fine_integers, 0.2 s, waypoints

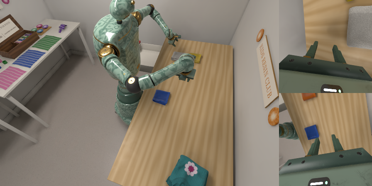R 549 -195 1155, 3 34 -94, 100 -8 1, 40. L 370 529 893, 31 49 -81, -20 -80 -56, 50. Base. Camera 562 -883 1894, -27 54 -80, 94 34 -8
54908,-19475,115488,-21163,-19613,-3804,4040,37021,52938,89307,-25262,3759,-3302,4962,0,0,0

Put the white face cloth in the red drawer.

54870,-19475,115478,-21300,-19554,-3687,4040,40469,52132,90219,-26503,1712,-2445,4962,-10,1,9
